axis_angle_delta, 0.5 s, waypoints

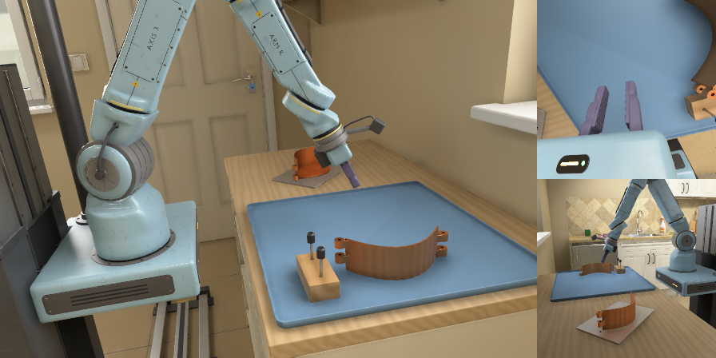R 520 -44 125, 42 -9 -90, -22 -98 0, 26. Base. Camera 239 -766 406, 14 94 -33, 98 -17 -9

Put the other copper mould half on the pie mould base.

position: -1.9 -18.5 -1.6; rotation: -0.01 0.02 -1.00 16.1
base: 0.0 0.0 0.0
